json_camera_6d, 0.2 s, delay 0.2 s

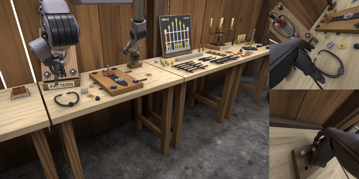R -8 -248 1618, 3 87 48, 22 -48 85, 14, tips 15 26 108, 23 67 109, 5 43 74, -11 40 66, -27 37 60. L -414 -59 961, 2 90 43, 6 43 -90, 96, tips 15 12 123, 26 -105 124, 5 -106 125, -16 -106 122, -40 -102 103. Base. Camera 1323, -3 -90 -43
{"right": {"position": [-0.008, -0.248, 1.618], "rotation": [-0.976, -0.080, 0.205, 0.218, -0.479, 0.851], "gripper": 0.014, "thumb": [0.015, 0.026, 0.108], "index": [0.023, 0.067, 0.109], "middle": [0.005, 0.043, 0.074], "ring": [-0.011, 0.040, 0.066], "little": [-0.027, 0.037, 0.060]}, "left": {"position": [-0.414, -0.059, 0.961], "rotation": [0.998, -0.046, 0.039, 0.055, 0.429, -0.902], "gripper": 0.096, "thumb": [0.015, 0.012, 0.123], "index": [0.026, -0.105, 0.124], "middle": [0.005, -0.106, 0.125], "ring": [-0.016, -0.106, 0.122], "little": [-0.040, -0.102, 0.103]}, "base": [0.000, 0.000, 0.000]}

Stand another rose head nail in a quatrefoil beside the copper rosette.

{"right": {"position": [-0.008, -0.245, 1.619], "rotation": [-0.975, -0.081, 0.205, 0.219, -0.480, 0.850], "gripper": 0.005, "thumb": [0.015, 0.031, 0.108], "index": [0.021, 0.058, 0.110], "middle": [0.005, 0.043, 0.074], "ring": [-0.011, 0.040, 0.066], "little": [-0.027, 0.037, 0.060]}, "left": {"position": [-0.413, -0.058, 0.961], "rotation": [0.998, -0.047, 0.039, 0.055, 0.429, -0.902], "gripper": 0.096, "thumb": [0.015, 0.012, 0.123], "index": [0.026, -0.105, 0.124], "middle": [0.005, -0.106, 0.125], "ring": [-0.016, -0.106, 0.122], "little": [-0.040, -0.102, 0.103]}, "base": [0.000, 0.000, 0.000]}
